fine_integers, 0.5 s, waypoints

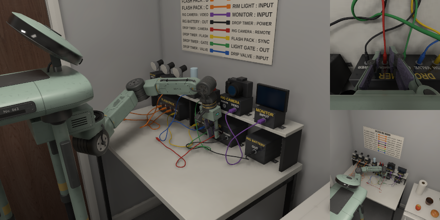R 746 -163 56, 20 1 -98, -1 100 0, 22. Base. Camera -32 -965 630, 50 78 -37, 83 -56 -6
74647,-16285,5561,-169,29406,68,2160,0,0,0

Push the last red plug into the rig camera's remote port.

70979,-16249,15432,-559,29389,102,2158,1,0,1
